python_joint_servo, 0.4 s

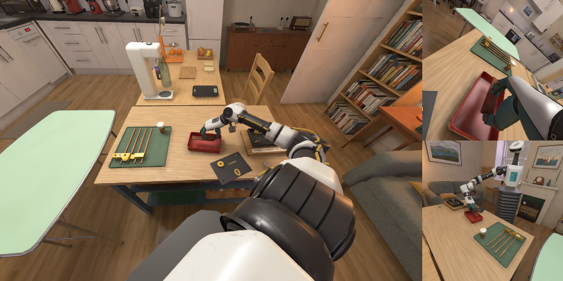R joints -2 63 99 89 -55 -42, 432 -432 835, 6 5 -100, 76 65 8, 44, tips 15 17 124, 24 76 125, 7 76 125, -10 43 56, -22 41 51. Torso joints 331. Base. Head -44 48. Camera 69 -61 1427, 44 -46 -77, -70 -72 3
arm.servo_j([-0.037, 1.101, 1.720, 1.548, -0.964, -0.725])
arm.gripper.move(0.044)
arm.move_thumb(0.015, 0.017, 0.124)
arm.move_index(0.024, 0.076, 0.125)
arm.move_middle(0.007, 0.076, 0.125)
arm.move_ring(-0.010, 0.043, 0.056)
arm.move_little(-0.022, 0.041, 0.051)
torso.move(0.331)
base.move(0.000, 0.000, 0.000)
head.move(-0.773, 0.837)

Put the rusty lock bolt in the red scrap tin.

arm.servo_j([-0.002, 1.001, 1.648, 1.491, -1.002, -0.793])
arm.gripper.move(0.029)
arm.move_thumb(0.019, 0.050, 0.115)
arm.move_index(0.022, 0.059, 0.122)
arm.move_middle(0.005, 0.060, 0.121)
arm.move_little(-0.021, 0.041, 0.052)
head.move(-0.775, 0.837)
